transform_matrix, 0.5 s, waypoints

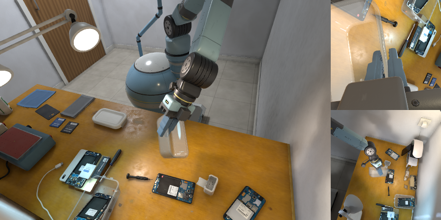R 389 -762 180, -36 -47 -81, -55 -59 59, 11. Camera 577 -1091 634, -34 65 -69, 92 39 -9
matrix: 0.755 -0.548 -0.360 0.389 -0.654 -0.593 -0.469 -0.762 0.044 0.590 -0.806 0.180; gripper: 0.011

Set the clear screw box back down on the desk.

matrix: 0.283 -0.938 -0.200 0.292 -0.929 -0.216 -0.302 -0.683 0.240 0.271 -0.932 0.149; gripper: 0.008
